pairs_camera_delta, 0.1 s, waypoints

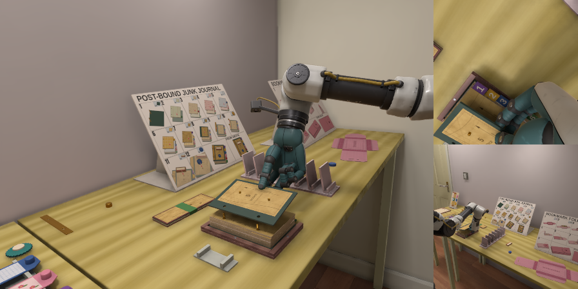R 95 85 603, -54 60 -59, 31 80 52, 0, tips 15 42 123, 24 53 125, 6 54 125, -10 43 56, -22 41 51. Base. Camera 1092, -5 -97 -25

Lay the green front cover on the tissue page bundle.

position x=+1 y=+15 z=+1 rotation rx=-1.0 ry=-0.1 rz=+1.1 thumb thumb_x=+6 thumb_y=+39 thumb_z=-25 index index_x=-7 index_y=-22 index_z=-12 middle middle_x=-2 middle_y=-20 middle_z=-13 ring ring_x=+0 ring_y=+0 ring_z=+0 little little_x=+1 little_y=-1 little_z=+1 | base forward=+0 left=+0 turn_left=+0.0
